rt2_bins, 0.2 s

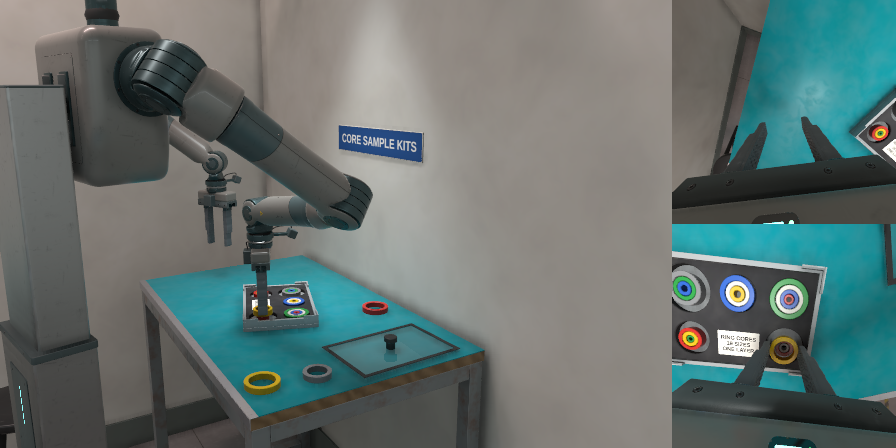R 415 -1 50, 0 0 -100, -59 -81 0, 51. L 542 421 129, 0 0 -100, 26 -97 0, 64. Camera -435 -1243 612, 65 73 -22, 74 -67 -1

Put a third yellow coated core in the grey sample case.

0 128 128 121 128 128 128 177 128 128 128 128 128 128 127
